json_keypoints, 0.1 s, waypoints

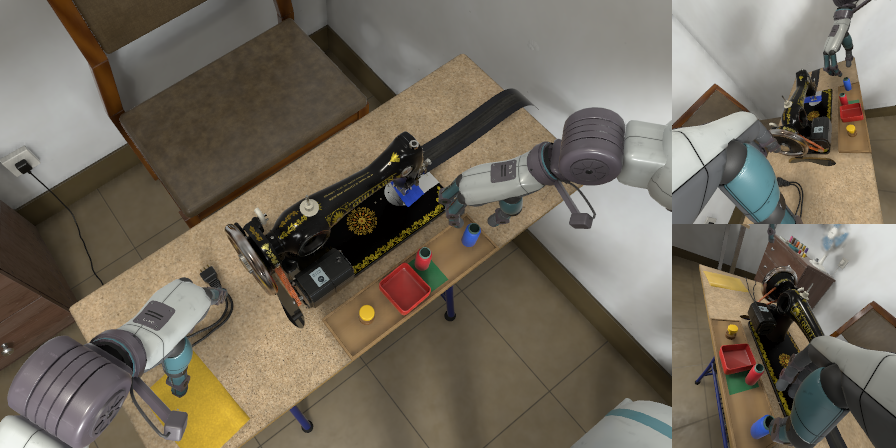R 529 -357 896, -1 0 -100, 72 69 -1, 40, tips 21 28 153, 34 88 155, 9 89 154. L 593 133 1027, -1 0 -100, -58 81 0, 83, tips 22 14 152, 22 -126 154, 8 -54 93. Base. Camera 324 61 1800, 35 -21 -91, -59 -81 -3
{"right": {"points": [530.6, -356.6, 1016.4, 507.7, -377.5, 896.7, 551.0, -335.9, 896.2], "thumb": [20.8, 27.7, 153.5], "index": [33.7, 87.9, 155.0], "middle": [8.6, 88.5, 154.4]}, "left": {"points": [593.7, 132.4, 1147.0, 562.9, 174.6, 1027.2, 623.0, 90.5, 1026.7], "thumb": [21.5, 13.8, 151.9], "index": [22.0, -125.6, 154.1], "middle": [8.4, -54.5, 93.3]}, "base": [0.0, 0.0, 0.000]}

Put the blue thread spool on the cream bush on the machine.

{"right": {"points": [528.0, -367.4, 999.5, 506.0, -389.0, 879.7, 548.4, -346.6, 879.3], "thumb": [21.0, 27.9, 153.5], "index": [33.6, 87.3, 155.1], "middle": [9.0, 88.5, 154.7]}, "left": {"points": [594.7, 131.9, 1146.2, 563.5, 174.6, 1026.5, 624.1, 89.8, 1025.9], "thumb": [21.5, 13.5, 151.9], "index": [21.8, -129.6, 152.5], "middle": [8.4, -54.6, 94.6]}, "base": [0.2, 0.1, 0.000]}
